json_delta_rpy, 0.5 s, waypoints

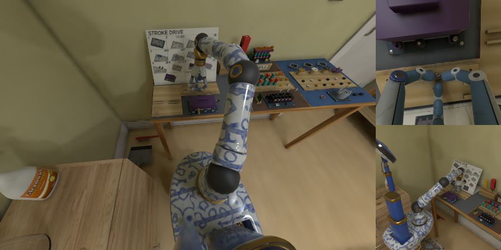R 584 -73 25, -18 9 -98, 70 71 -6, 15, tips 0 -16 133, 13 8 133, -14 8 132. Base. Head -14 57. Camera 8 134 563, 52 -13 -84, -25 -97 0

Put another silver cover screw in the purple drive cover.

{"arm": {"position": {"x": -2.6, "y": 0.6, "z": -10.4}, "grip": 0.03, "thumb": {"thumb_x": 0.0, "thumb_y": 6.0, "thumb_z": 0.0}, "index": {"index_x": -5.0, "index_y": -3.0, "index_z": 0.0}, "middle": {"middle_x": 4.2, "middle_y": -2.1, "middle_z": 0.5}}, "base": {"forward": 0.0, "left": -0.1, "turn_left": 0.0}, "head": {"pan": -0.1, "tilt": 0.0}}
